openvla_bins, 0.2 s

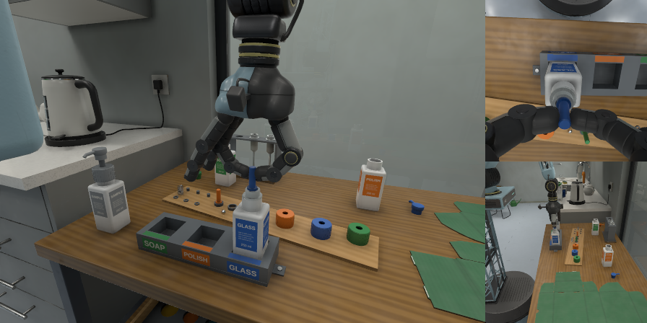R 15 26 411, -5 94 34, -93 -16 33, 6, tips 0 -18 157, 30 101 174, 0 12 159, -30 99 175. Base. Camera 339, 0 -95 -32

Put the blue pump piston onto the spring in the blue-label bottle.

128 130 129 128 128 128 0 128 128 128 128 128 128 128 128 128 128 128 128 128 128 128
